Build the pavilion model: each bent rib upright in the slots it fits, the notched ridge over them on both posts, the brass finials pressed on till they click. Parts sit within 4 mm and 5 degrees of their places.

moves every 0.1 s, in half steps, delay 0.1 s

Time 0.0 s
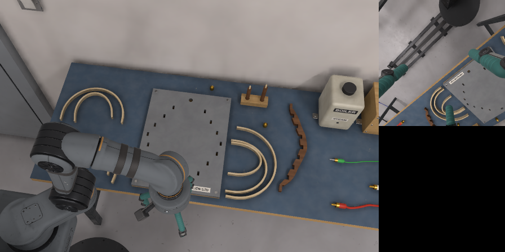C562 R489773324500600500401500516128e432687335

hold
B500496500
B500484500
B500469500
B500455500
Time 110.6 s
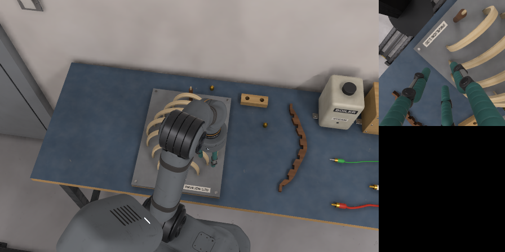C562 R519810382504600501402504519048e498694347

R577514520499464499500
R576514519499464499500
R576514519499464499500
R575514517499462499500
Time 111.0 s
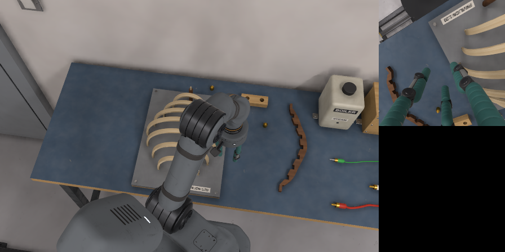C562 R538813388505600499401505487048e510697355

R573514516500462500500
R575516514499464501500
R572516514497464500500
R572516514499462499500
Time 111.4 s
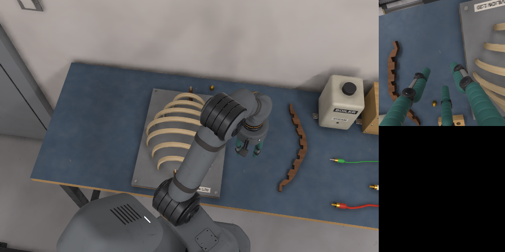C562 R555816391504600499409503460048e523701361

R570514513500462500500
R572514512500464500500e553524515
R572516512500464500500e552526514
R569518512500464500500e552528514
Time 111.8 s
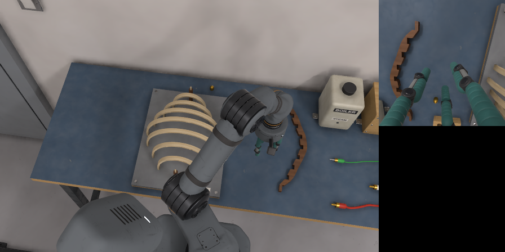C562 R570820394504600499424502435048e535706366

R568518510501462501500
R569518509501462501500
R569518509500464500500
R566520509500464500500
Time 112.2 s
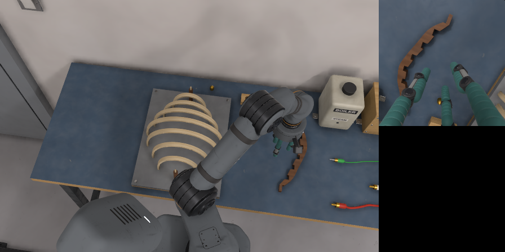C562 R585824396503600499445501416048e547712369

R563520509501464501500
R565522507501462501500
R562526504501462501500
R559530504501464501500
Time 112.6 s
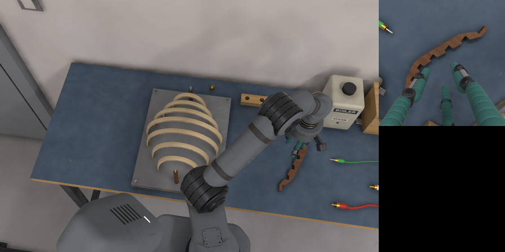C562 R600828398502600499470500404048e560719372

R548534504501466501500
R538540502501468501500
R524540502503478500500
R510534502503490500500
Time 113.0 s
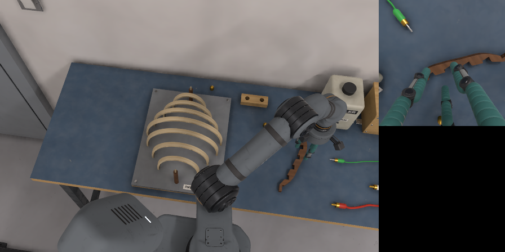C562 R610835398500600499494499400048e572727373

R501518501
hold
hold
hold
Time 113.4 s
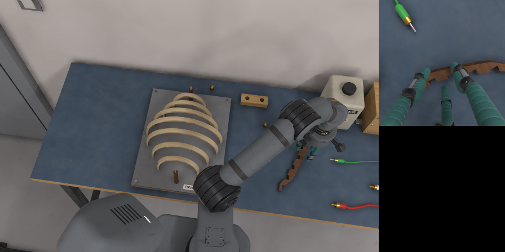C562 R612841399499600500501500400048e574730374

R496512498
R493526496
R494534497
R497534500
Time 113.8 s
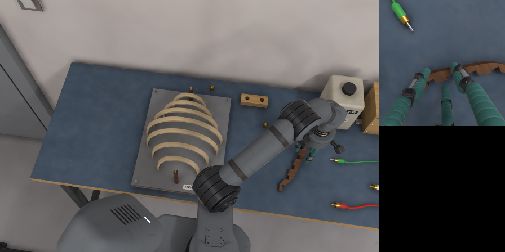C562 R611843398500600500501500400048e574731374

R500524500
R500512500
R500504500
hold
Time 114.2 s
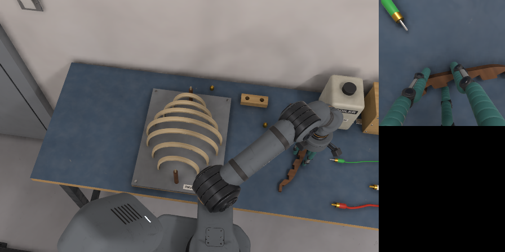C562 R611849398499600500501500400048e575735375

hold
R500500500499500499460
R500500500499500499460
R500500500500500500460
R500500500500500500460
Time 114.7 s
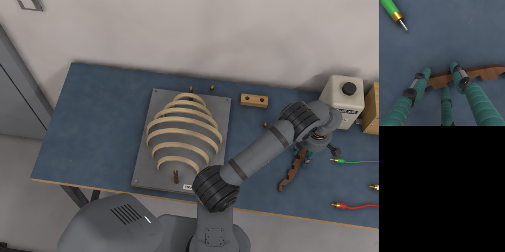C562 R611849398500600500501500400043e575735375

R501500499500500500490
R500500500500500500490
R500500500500500500490
hold
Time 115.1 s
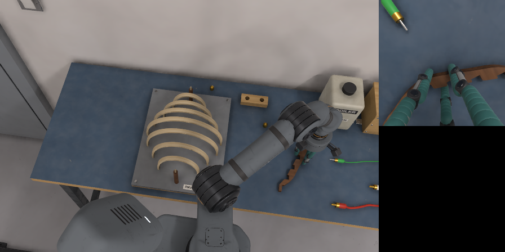C562 R611849398500600500501500400036e575735375

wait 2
R500478500
R496456498499502501500
R475442488496514507500e480462491
R451438478490526512500e473460492
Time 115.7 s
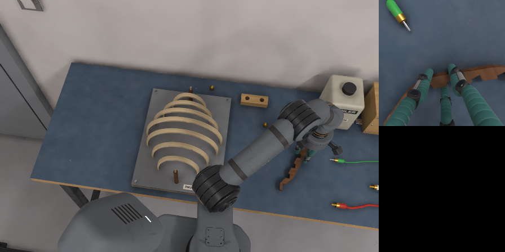C562 R611844398500600499501499400036e574731374

R437442474486532514500e468462495
R431452474483532514500
R430460476483534514500
R431464480483534514500
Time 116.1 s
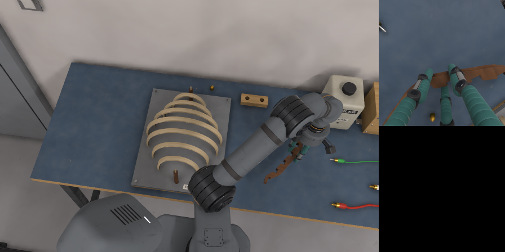C562 R599832393491599492479490403036e567723373

R434466483481532512500
R434466486481532512500
R435468487480534511500
R437472491480534511500
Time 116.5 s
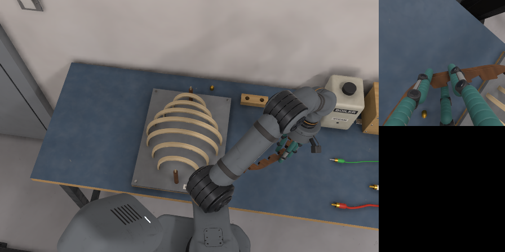C562 R584824389479596483458476413036e562718373

R438472493480532511500
R439472494481532509500
R441474496480532508500
R442474500479530509500
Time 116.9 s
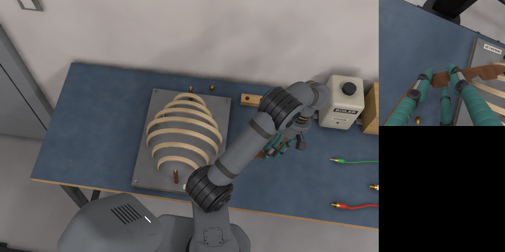C562 R571818388468592476440461431036e558716374

R445474503479530509500
R448476503480532508500
R446476504480532508500
R446476504479530509500
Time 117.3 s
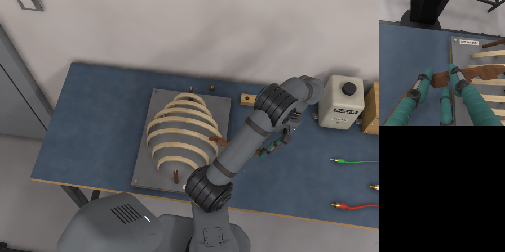C562 R558812388456585471428448454036e555715376

R449476507477530508500
R450478512477530508500
R450478512479530509500
R450480512477530511500
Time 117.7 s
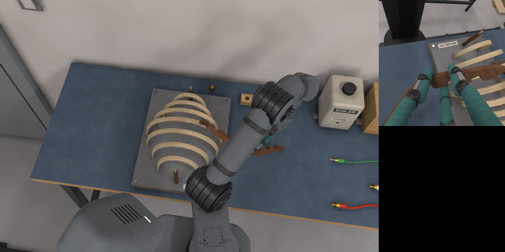C562 R547807390445578469424438481036e554716378

R453480514477528511500
R453480517476528509500
R454480519476528509500
R454480519477528511500e497516508
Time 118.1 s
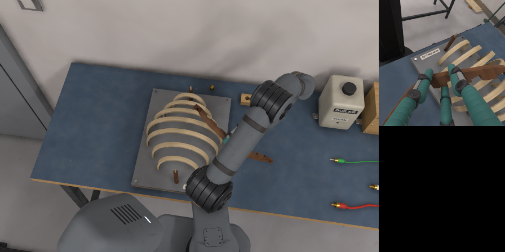C562 R537803393433568470427432509036e554718381

R456482520477528511500e496518507
R457482522476528509500
R458482523474526511500
R460482525476526512500
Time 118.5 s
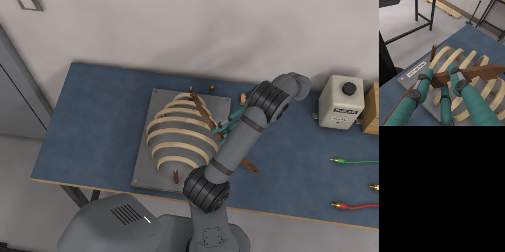C562 R528799397423558473436431533036e553721382

R461484526477526514500
R463486527476526515500
R463486530474526514500
R464488532474524514500
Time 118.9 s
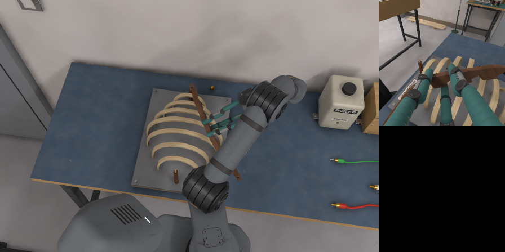C562 R518795403412544480454435560036e553724384

R467488532476524515500
R468490533476524515500
R469492535474524516500
R469494535476524518500
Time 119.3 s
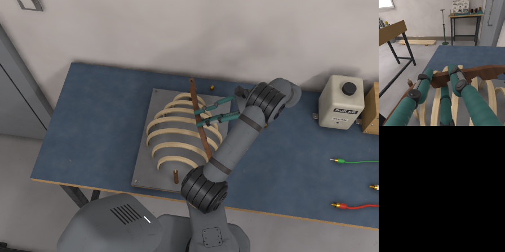C562 R510793410405531489473445579036e552729387

R471496536476522518500
R474500536474522519500
R478506535475522521500
R481512532475522521500
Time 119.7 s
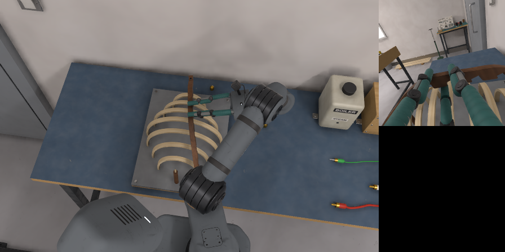C562 R505792417402518499491457590036e552735389

R484516529477520519500
R488522522481516518500
R494528514487512512500
R498528507494506506500
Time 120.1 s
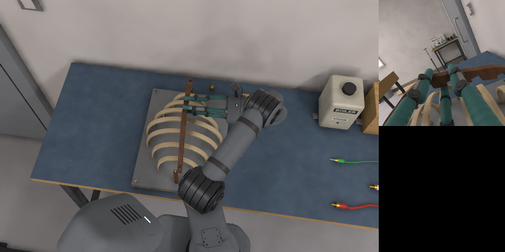C562 R500796424401502513513476596036e553745391

R500516503
R499506499
R499500499499500499500
hold
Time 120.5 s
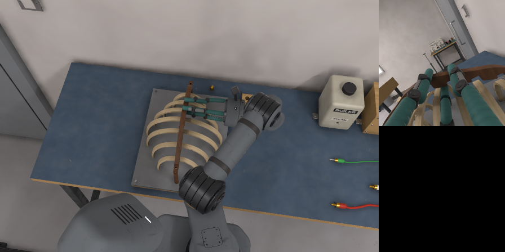C562 R500800425401499516516478596036e554749391

hold
R500506503500502500500
R498512504
hold
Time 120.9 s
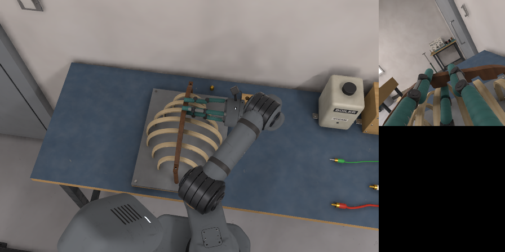C562 R500800426401500517516479596036e554749391

hold
hold
hold
R500504500
